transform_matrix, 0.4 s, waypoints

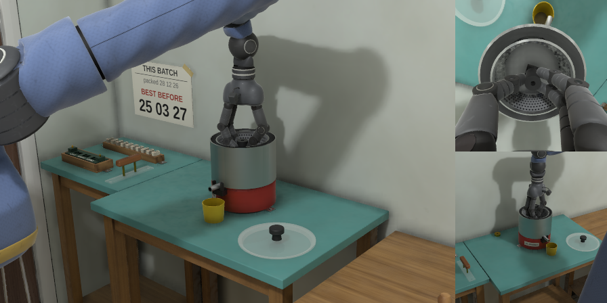R 794 -253 170, -2 2 -100, -13 99 2, 17, tips 0 -20 176, 15 19 177, -15 19 178. Camera -559 -1104 684, 79 53 -32, 55 -84 -3
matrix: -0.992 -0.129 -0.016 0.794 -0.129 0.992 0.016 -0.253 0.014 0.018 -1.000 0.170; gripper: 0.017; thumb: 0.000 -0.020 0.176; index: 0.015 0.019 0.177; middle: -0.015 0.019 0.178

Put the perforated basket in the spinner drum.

matrix: -0.992 -0.128 -0.014 0.793 -0.129 0.992 0.017 -0.254 0.012 0.019 -1.000 0.151; gripper: 0.002; thumb: 0.000 -0.007 0.171; index: 0.015 0.010 0.174; middle: -0.015 0.006 0.174
